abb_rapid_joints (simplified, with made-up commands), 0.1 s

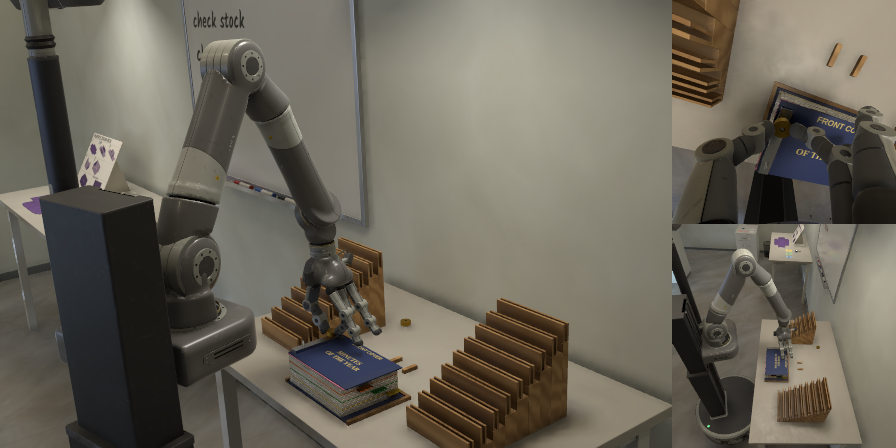R joints -9 25 -6 130 -10 29 86, 463 6 112, 1 -6 -100, 4 -100 6, 19, tips 0 -24 175, 30 104 173, 0 18 176, -30 96 176. Torso joints 806. Base. Camera -777 -1152 861, 71 64 -28, 66 -75 -6
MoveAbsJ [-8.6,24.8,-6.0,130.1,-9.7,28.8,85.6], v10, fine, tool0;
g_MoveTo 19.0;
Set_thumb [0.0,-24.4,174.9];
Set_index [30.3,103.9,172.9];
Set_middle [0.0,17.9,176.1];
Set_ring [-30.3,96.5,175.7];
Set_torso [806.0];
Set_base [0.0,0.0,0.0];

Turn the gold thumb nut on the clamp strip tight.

MoveAbsJ [-11.2,26.0,-9.1,129.3,-5.7,30.3,101.0], v150, fine, tool0;
g_MoveTo 4.5;
Set_thumb [0.0,-5.9,168.1];
Set_index [30.3,108.3,169.8];
Set_middle [0.0,-12.4,162.3];
Set_ring [-30.3,95.4,176.3];
